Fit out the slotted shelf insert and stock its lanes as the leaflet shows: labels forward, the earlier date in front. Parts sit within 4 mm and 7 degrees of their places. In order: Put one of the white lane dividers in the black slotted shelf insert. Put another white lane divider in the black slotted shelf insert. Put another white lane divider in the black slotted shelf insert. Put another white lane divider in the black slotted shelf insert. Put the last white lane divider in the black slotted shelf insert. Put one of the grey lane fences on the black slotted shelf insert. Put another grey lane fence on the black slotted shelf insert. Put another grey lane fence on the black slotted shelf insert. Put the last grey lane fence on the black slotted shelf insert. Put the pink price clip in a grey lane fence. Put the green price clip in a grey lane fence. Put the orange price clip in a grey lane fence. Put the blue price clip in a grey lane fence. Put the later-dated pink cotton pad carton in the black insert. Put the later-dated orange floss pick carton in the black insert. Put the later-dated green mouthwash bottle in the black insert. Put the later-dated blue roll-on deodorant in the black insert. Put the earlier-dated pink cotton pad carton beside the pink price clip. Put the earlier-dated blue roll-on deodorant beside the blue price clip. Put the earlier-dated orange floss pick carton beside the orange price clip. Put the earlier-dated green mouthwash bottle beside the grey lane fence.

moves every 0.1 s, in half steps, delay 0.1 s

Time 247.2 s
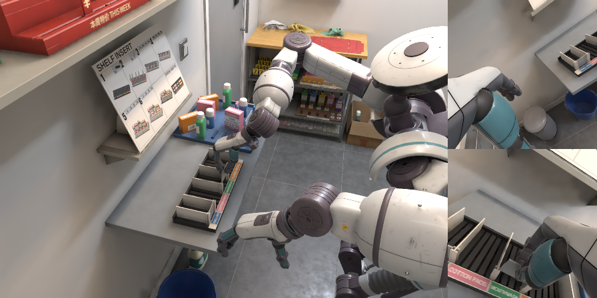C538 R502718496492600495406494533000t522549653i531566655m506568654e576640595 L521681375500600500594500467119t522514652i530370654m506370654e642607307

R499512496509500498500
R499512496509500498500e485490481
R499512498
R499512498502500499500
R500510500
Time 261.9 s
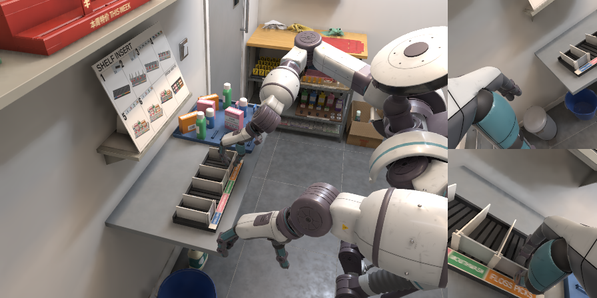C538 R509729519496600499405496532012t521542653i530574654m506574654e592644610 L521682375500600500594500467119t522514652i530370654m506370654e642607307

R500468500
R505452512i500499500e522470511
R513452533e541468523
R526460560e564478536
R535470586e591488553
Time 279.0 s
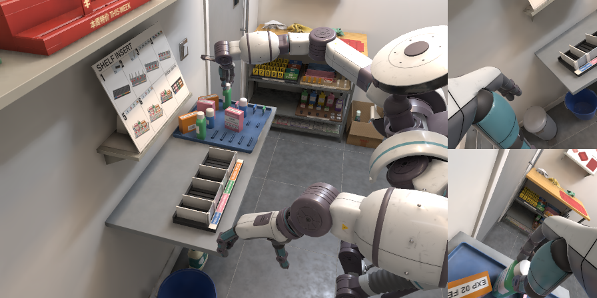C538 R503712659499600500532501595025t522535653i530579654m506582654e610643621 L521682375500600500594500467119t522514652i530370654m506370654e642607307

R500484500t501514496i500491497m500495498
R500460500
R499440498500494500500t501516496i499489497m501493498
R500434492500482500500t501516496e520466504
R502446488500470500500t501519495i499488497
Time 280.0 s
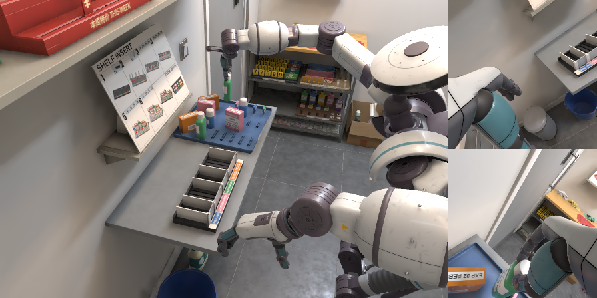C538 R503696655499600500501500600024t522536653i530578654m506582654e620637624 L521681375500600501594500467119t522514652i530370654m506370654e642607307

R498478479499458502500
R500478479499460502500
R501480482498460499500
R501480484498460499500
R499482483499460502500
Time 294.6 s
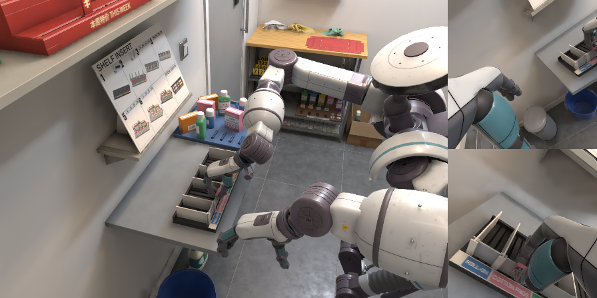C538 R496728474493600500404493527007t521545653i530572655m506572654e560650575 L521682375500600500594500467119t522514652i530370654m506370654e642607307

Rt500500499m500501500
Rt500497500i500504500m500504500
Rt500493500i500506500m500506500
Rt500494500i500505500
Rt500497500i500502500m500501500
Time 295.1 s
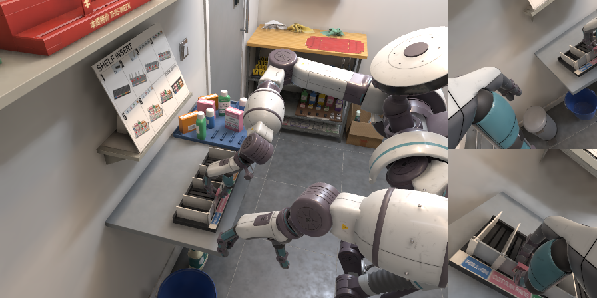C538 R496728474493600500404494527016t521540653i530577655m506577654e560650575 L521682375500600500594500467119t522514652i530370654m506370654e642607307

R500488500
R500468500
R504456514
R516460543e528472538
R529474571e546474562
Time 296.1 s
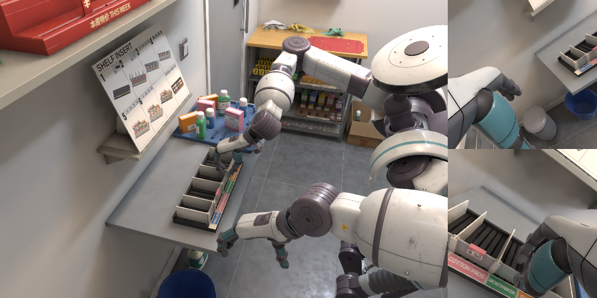C538 R505720500492600500404492528018t521539653i530578655m506577654e576644596 L521681375500600501594500467119t522514652i530370654m506370654e642607307

R542502609502502501500e597504581
R540498608e602498577
R542500609i500499500e610502573
R540502608500502500500e611506567
R540500610e616508560
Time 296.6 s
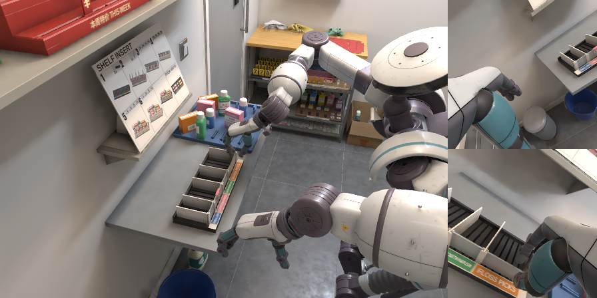C538 R515720528491600501405491529018t521539653i530577655m506577654e600645616 L521681375500600501594500467119t522514652i530370654m506370654e642608307

R542504609502502501500e619512555
R540498608501502502500e622512547
R540500608e623514541
R540500608e623516535
R540500608500502500500e622516526
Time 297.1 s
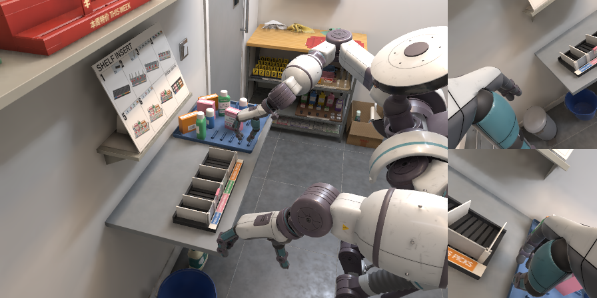C538 R525720555490599502405489531018t521539653i530577655m506577654e631648630 L521681375500600501594500467119t522514652i530370654m506370654e642607307

R540500608501502502500e619518519
R540500610501502502500e617518514
R540502610t500501500e615520508
R540500610500502500500e608518503
R540500610e604520496
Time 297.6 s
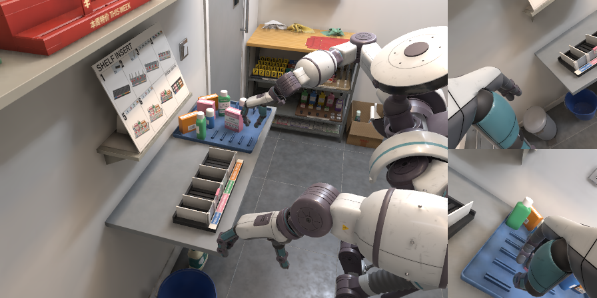C538 R534720583488599503406488531018t521539653i530577655m506577654e661653634 L521681375500600501594500467119t522514652i530370654m506370654e642607307

R540498608501502502500e596520494
R540500608
R538500608501502502500
R538500610
R538500610501502502500
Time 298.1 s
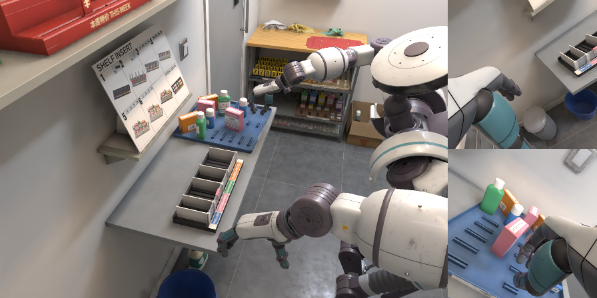C538 R544720611487599504406487533017t521539653i530577655m506577654e684658633 L521681375500600501594500467119t522514652i530370654m506370654e642607307

R538498610m500499500
R538500608
R534506594502502501500
R525522568
R512524537
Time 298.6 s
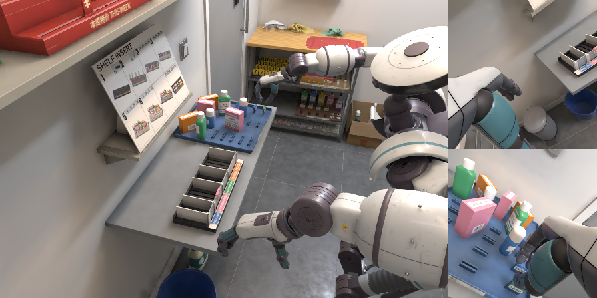C538 R552721637486599504407485534017t521539653i530577655m506576654e699661629 L521681375500600501594500467119t522514652i530370654m506370654e642607307

R504518514
hold
R500500500
hold
R500500500
R500518500
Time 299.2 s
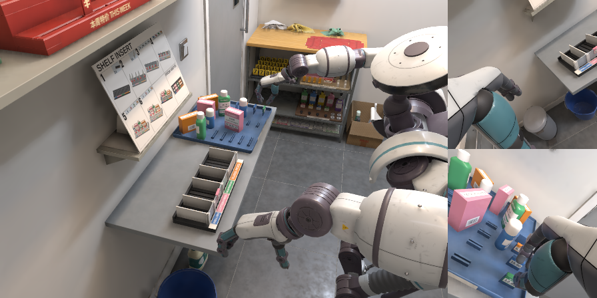C538 R553724640486599505407485534017t521539653i530577655m506576654e700662629 L521681375500600500594500467119t522514652i530370654m506370654e642607307

R498538499498498501500
R498548499
R499544502t500501500i500498500m500499500
R502532501t500505500i500495500m500496500
R502522501i500494500m500496500
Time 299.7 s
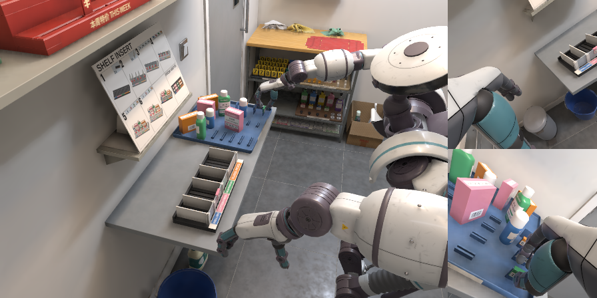C538 R553733640486599504407485533015t521540653i530576655m506576654e699662629 L521682375500600500594500467119t522514652i530370654m506370654e642607307

R500512500t500505500i500494500m500495500
Rt500504500i500494500m500495500
Rt500499500i500499499m500495500
Rt500504498i499496498m500500499
Rt501514495i499491496m500498498
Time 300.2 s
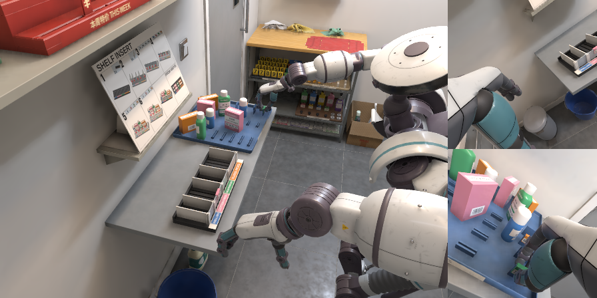C538 R553735640486599504407485533007t521543654i530570655m506570655e698662629 L521682375500600500594500467119t522514652i530370654m506370654e642607307

Rt502522492i499486495m501495497
Rt503523492i500485494m501493497
R500490500
R500468500
R495450488
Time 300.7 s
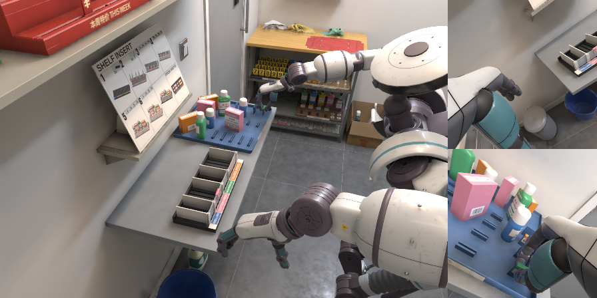C538 R553734640486599504407485533004t522546653i531569654m506570654e698662629 L521682375500600500594500467119t522514652i530370654m506370654e642607307

R489446467
R476456441
R467470415
R458478395499498498500
R456482389
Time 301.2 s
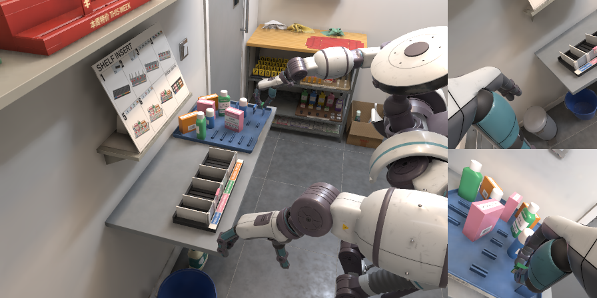C538 R548723627485599504407485533004t522546653i531569654m506570654e696661630 L521681375500600500594500467119t522514652i530370654m506370654e642607307

R456480391e432480517 Le500502500
R458480391
R456476384
R454478377501498498500
R456486389
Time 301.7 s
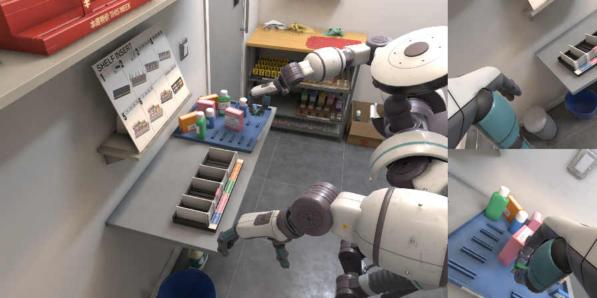C538 R538718599486599503407486533004t522546653i531569654m506570654e679656634 L521681375500600500594500467119t522514652i530370654m506370654e642607307

R456484389499498498500e397470502
R458486391e392464499
R458486391
R458490389498498499500
R459492387e381478481
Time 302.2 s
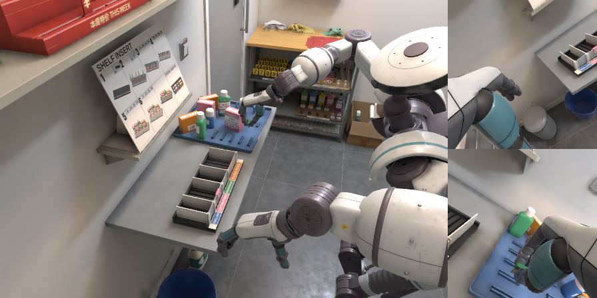C538 R528715571488599502406487532004t522546653i531569654m506570654e653649634 L521681375500600500594500467119t522514652i530370654m506370654e642607307

R459496387499498498500e375472472
R457500387e369478464
R458504389e374486460
R458504389500498500500e377486452
R460506390e380488447
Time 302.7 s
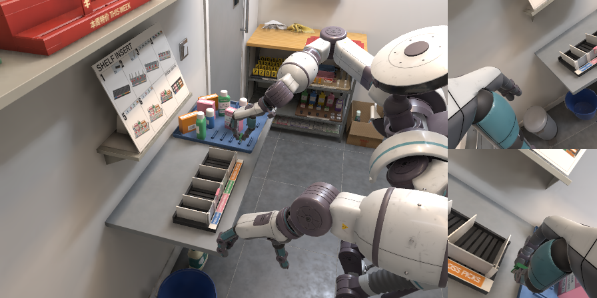C538 R518714542489599501406489531004t522546653i531569654m506570654e622644626 L521682375500600500594500467119t522514652i530370654m506370654e642607307

R459500387e381490439
R459506387e384494434
R458506389500498500500e390492427
R458504389e396492423
R461504388e400500417
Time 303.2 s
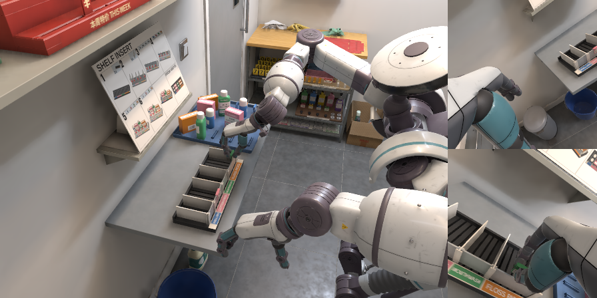C538 R508716514489599501405489530004t522546653i531569654m506570654e593641610 L521682375500600500594500467119t522514652i530370654m506370654e642607307

R465510402498500499500e414506424
R477524430
R488528463
R496516486
hold
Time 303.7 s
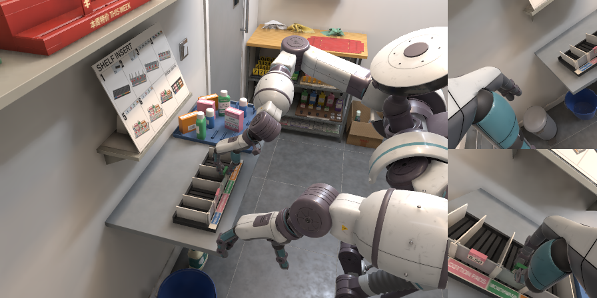C538 R502720496490600501405490530004t522546653i531569654m506570654e575643594 L521682375500600500594500467119t522514652i530370654m506370654e642607307

R499500502500498500500
hold
R500500500
hold
R502504501499502502500
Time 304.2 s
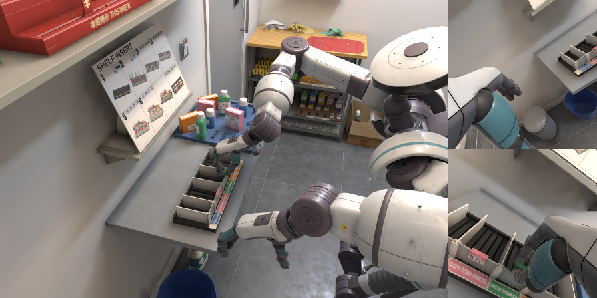C538 R502720496490600501405490529004t522546653i531569654m506570654e574644594 L521682375500600500594500467119t522514652i530370654m506370654e642607307

R499506502501504502500
R499510502
R498510499
R500514500
R500512500
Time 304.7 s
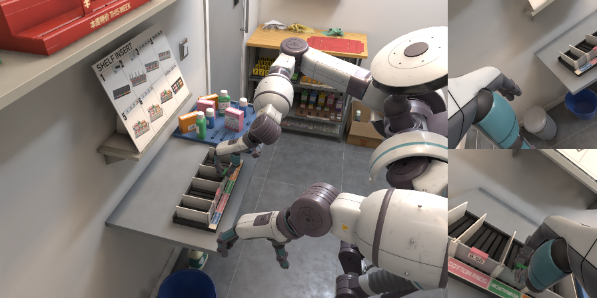C538 R502722496489599501405489531004t522546653i531569654m506570654e574645593 L521682375500600500594500467119t522514652i530370654m506370654e642607307

R499512502
R498510501
R498512501
R498512499t504522492m500492496e498504499
R500514500e499502498
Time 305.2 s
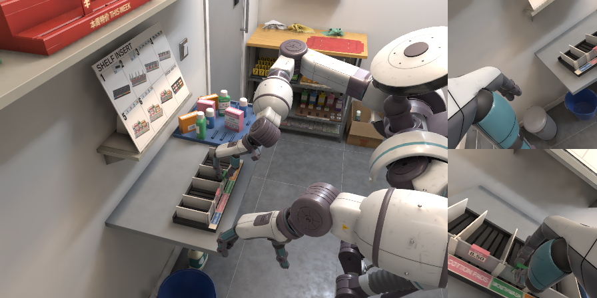C538 R502725496489599501405489531004t522546653i531569654m506570654e573647593 L521682375500600500594500467119t522514652i530370654m506370654e642607307

R500512500 Le500498500
R500510500
R502518499
R498506499e499498498
hold
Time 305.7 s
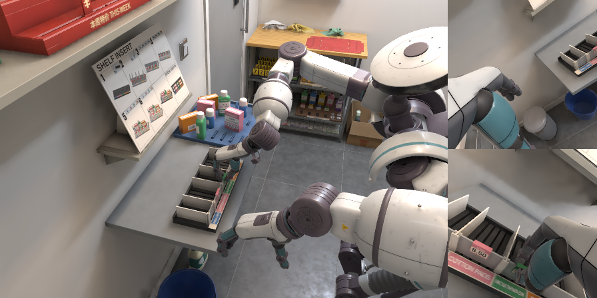C538 R502728496489599501405489531003t522546653i531569654m506570654e573649593 L521681375500600500594500467119t522514652i530370654m506370654e642607307

hold
hold
hold
R499500502t503517494i499489496m500495497
R500498500t501506498i499496499m500498499
Rt500499500i500501500m500501500
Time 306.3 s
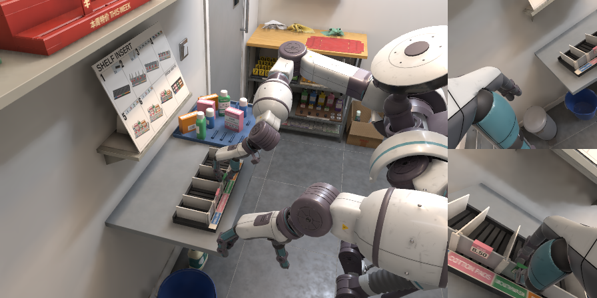C538 R502728496489599501405489531004t522545653i531569654m506570654e573649593 L521682375500600500594500467119t522514652i530370654m506370654e642607307

hold
Ri500501500m500501500
Rt500499500m500501500
Rt500497500i500503500m500503500
Rt500495500i500506499m500505500
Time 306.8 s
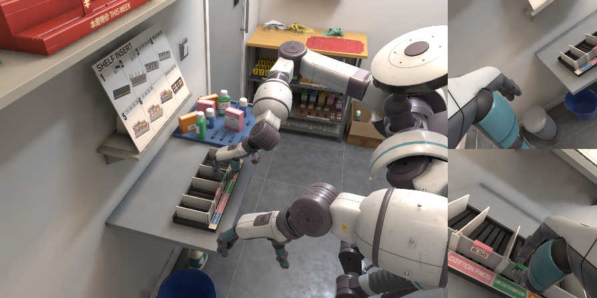C538 R502728496489599501405489531008t522543653i531571655m506572654e573649593 L521682375500600500594500467119t522514652i530370654m506370654e642607307

Ri500506500
Rt500498500
Ri499501500
R500490500i499500500
R500470500
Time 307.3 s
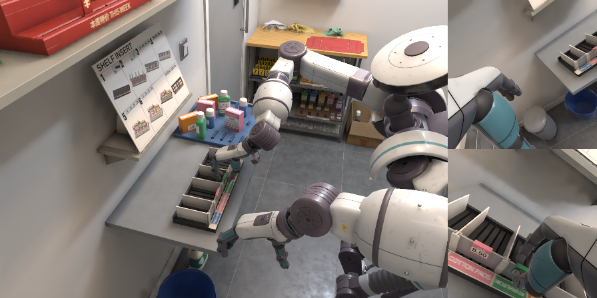C538 R502728496489599501405489531018t522539653i530577655m506577654e573648593 L521682375500600500594500467119t522514652i530370654m506370654e642607307

R504454514e515468511
R509454540
R516466572
R520482598e577492571
R523488611e590494575
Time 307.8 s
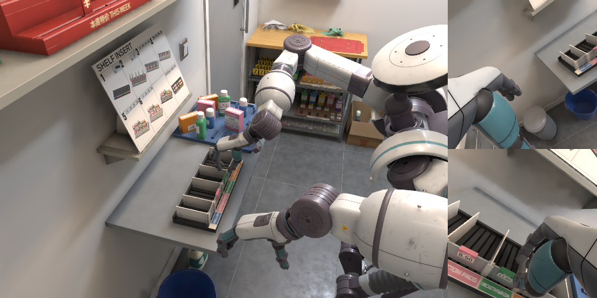C538 R503719503489599502405489531018t522539653i530577655m506577654e579643599 L521682375500600501594500467119t522514652i530370654m506370654e642606307

R524490614499502498500e594496570
R523486611e599498567
R523492611e600498562
R525494612501500498500e603506558
R525488612e605506553
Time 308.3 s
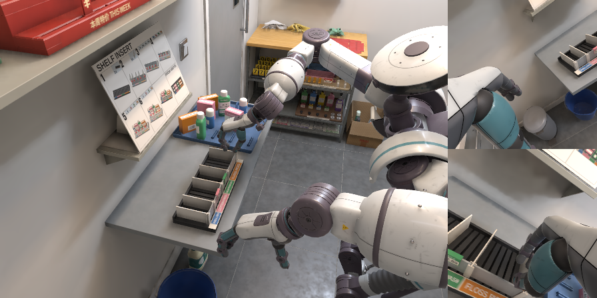C538 R508717531490599501406490532018t522539653i530577655m506577654e603643617 L521682375500600501594500467119t522514652i530370654m506370654e642607307

R525488612e605508546
R522490613e603506540
R522490613501502498500e600506535
R523490611e594506526
R523490611e595510525
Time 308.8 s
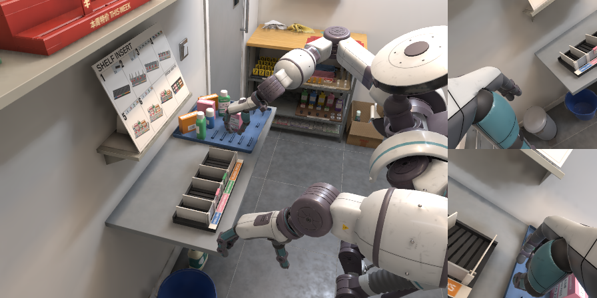C538 R514714559490600501406490532018t522539653i530577655m506577654e629644629 L521681375500600501594500467119t522514652i530370654m506370654e642607307

R523490611e592514520
R522484613e586510513
R524494614501502498500e580518512
R520486613e573514507
R520490613e567514506
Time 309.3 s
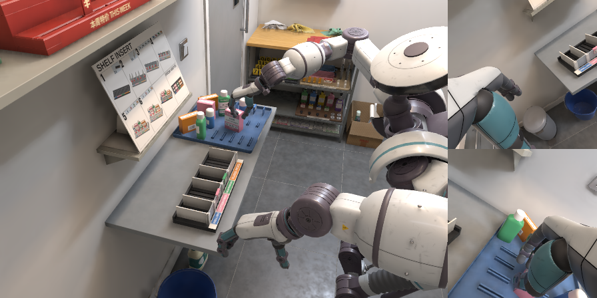C538 R519711588491600502406491532018t522539653i530577655m506577654e651647633 L521681375500600501594500467119t522514652i530370654m506370654e642607307

R523490611e560512501
R522488613e556512500
R523492611e551510499
R520486613500502500500
R521486611
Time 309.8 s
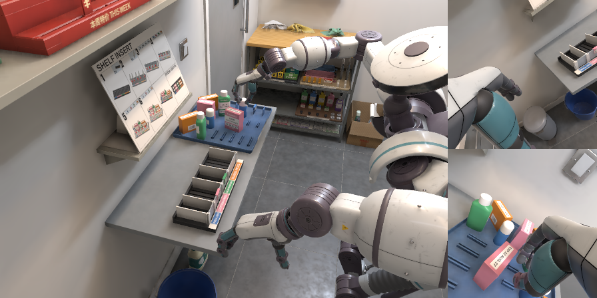C538 R524709616492600502406491533018t522539653i530577655m506577654e666650634 L521682375500600501594500467119t522514652i530370654m506370654e642607307

R520490613501502498500
R519504604
R516524593
R513546569e507506498
R509564540e502504501
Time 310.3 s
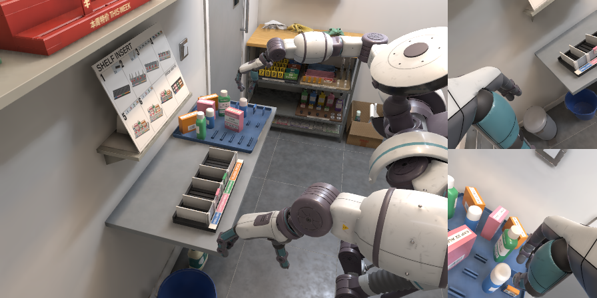C538 R529708643492600502406492534018t522539653i530577655m506577654e673653634 L521681375500600501594500467119t522514652i530370654m506370654e642608307

R502564515
R501562502
R500546500
hold
R500506500
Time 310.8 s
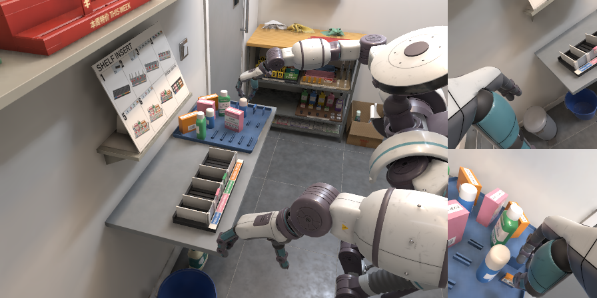C538 R530723648493600502406492534018t522539653i530577655m506577654e672655634 L521682375500600500594500467119t522514652i530370654m506370654e642607307

hold
hold
R501520498
R501540498
R500550500
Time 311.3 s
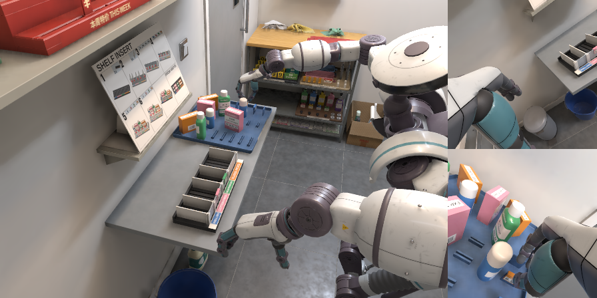C538 R530726648492600502406492534018t522539653i530577655m506577654e672655634 L521682375500600500594500467119t522514652i530370654m506370654e642607307

R499544502t500501500i500498500m500499500
R500532500t500504500i500495500m500496500
R501522498i500495500
R500508500t500504500i500495500m500496500
Rt499504500i500495500m500496500
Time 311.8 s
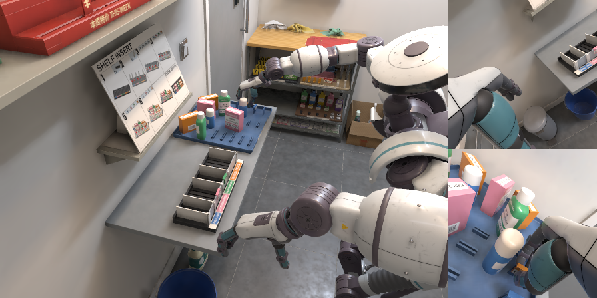C538 R529734648492600502406492534010t522542653i530572655m506573654e671657634 L521681375500600500594500467119t522514652i530370654m506370654e642607307

Ri500495500m500496500
Rt500499500i500498499m500501500
Rt501508498i500494498m500499499
Rt502517494i500489495m501496497
Rt502522492i499484494m501493497
R500490500
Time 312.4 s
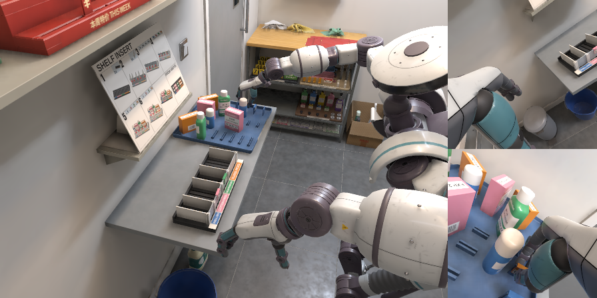C538 R529735648492600502406492534005t522545653i530570655m506571654e671657634 L521682375500600500594500467119t522514652i530370654m506370654e642607307

R500468500m500493498
R500444500
R500428500t503521492e511484499
R498418493e508482500
R497412482e506484500
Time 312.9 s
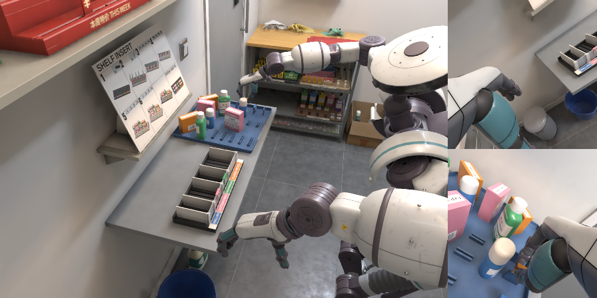C538 R530725648492600502406492534004t521546653i529569655m506570654e672656634 L521681375500600500594500467119t522514652i530370654m506370654e642607307

R494422458e500486500 Le499502502
R487436433e490484499
R482456407e481484501
R480472394501498498500e477486501
R477482389e470484501
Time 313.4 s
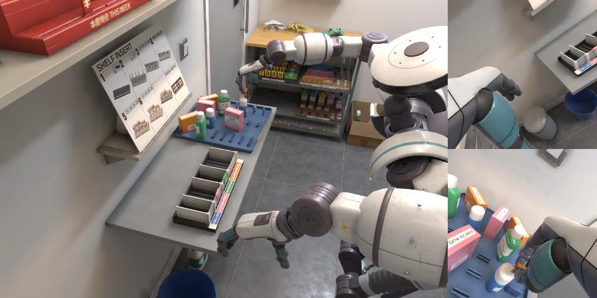C538 R528708636492600502406492534003t522546652i529569655m506570654e672652634 L521682375500600500594500467119t522514652i530370654m506370654e642607307

R477492389498498499500
R477496389498498499500
R480500387
R480502387498498499500e446484498
R480506387498498499500e442482497
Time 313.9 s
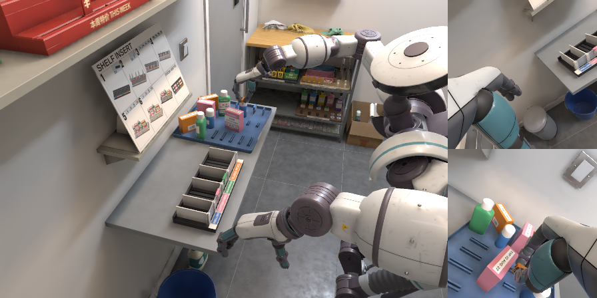C538 R523705608492600502406492532003t522546652i529569655m506570654e662649634 L521681375500600500594500467119t522514652i530370654m506370654e642607307

R479510389e437482495
R480514387501498498500e427484493
R480514387e420480488
R480514387498498499500e419484486
R481514390498498499500e417488483
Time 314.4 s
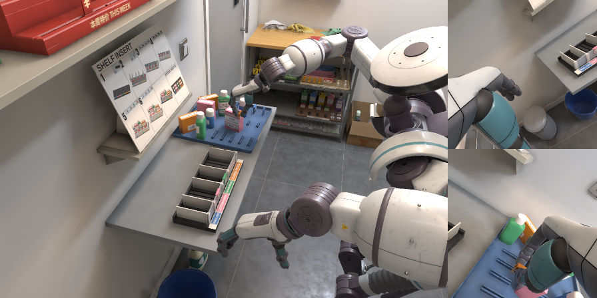C538 R518708579493600502405493531003t522546652i529569655m506570654e645644632 L521682375500600500594500467119t522514652i530370654m506370654e642607307

R482516388e412490480
R482516388500498500500e408488474
R482516388e405488469
R482516388500498500500e401488462
R482514388t502520492m500493496e397492454
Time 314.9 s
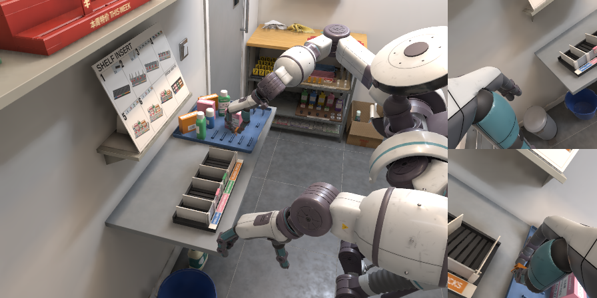C538 R514712551493600501405493530003t522546652i529569655m506570654e623641626 L521682375500600500594500467119t522514652i530370654m506370654e642607307

R482516388500498500500e398492450
R481516390
R484522407500498500500
R490530436
R497530468
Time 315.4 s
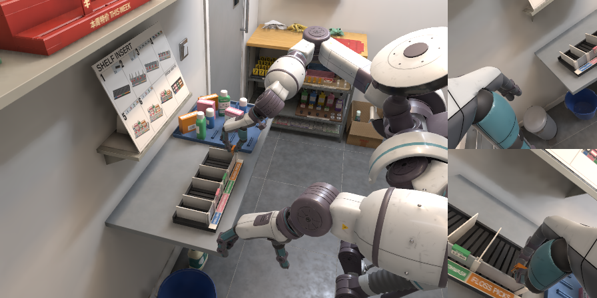C538 R510716524493600501404493529003t522546652i529569655m505570654e598640614 L521682375500600500594500467119t522514652i530370654m506370654e642607308

R501518490
hold
hold
hold
R498500499
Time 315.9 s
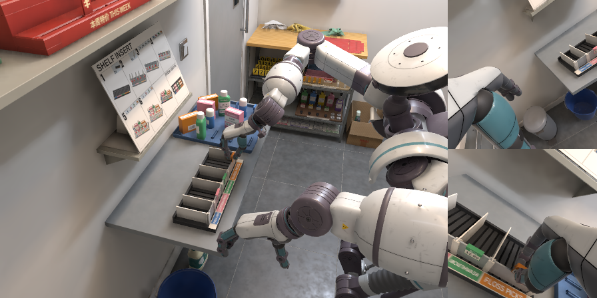C538 R510720520493600501404493529003t522546652i529569655m505570654e594643611 L521681375500600500594500467119t522514652i530370654m506370654e642607308

R498502499502498499500e495488494
R497504497504498499500e487490488
R499508498504500499500
R498512499
R499514502
